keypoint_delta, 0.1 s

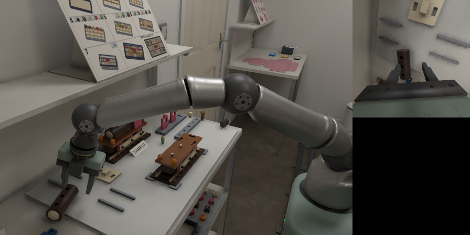R -253 511 619, -25 97 7, 96 26 -7, 57. Base. Camera 591, 2 43 90, 100 -4 0

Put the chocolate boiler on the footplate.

R481505495494497495492502489
